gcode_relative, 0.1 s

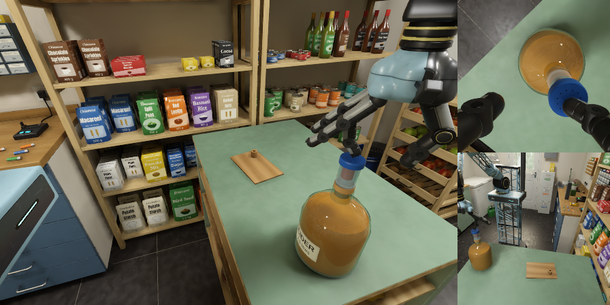R 800 108 332, 0 1 -100, -76 65 1, 61, tips 0 -43 176, 30 122 160, 0 41 178, -30 124 158. Camera 450 -172 550, 17 84 -52, 98 -22 -3

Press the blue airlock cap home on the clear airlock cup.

G91 G1 X0.3 Y0.2 Z-3.0 A0.0 B0.0 C0.0 S62.1
